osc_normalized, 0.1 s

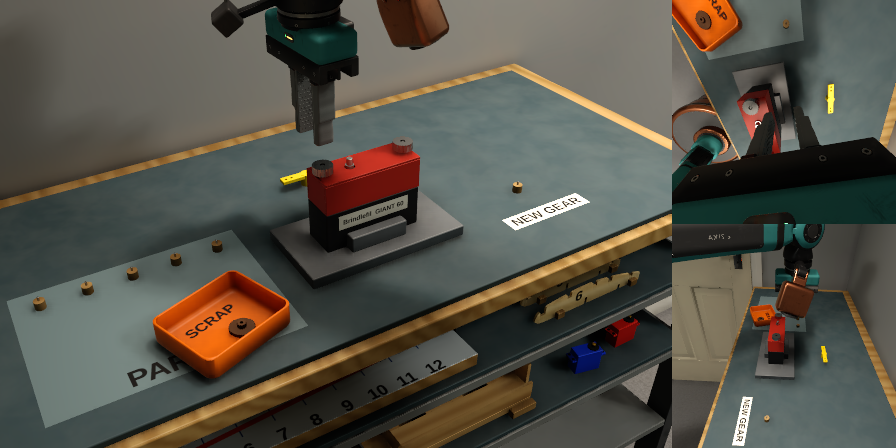R 679 449 147, -1 0 -100, 100 10 -1, 28. Camera 6 755 520, 74 -36 -56, -45 -89 -2

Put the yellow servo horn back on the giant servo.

[0.122, -0.035, -0.030, 0.001, 0.001, -0.007, 0.49]
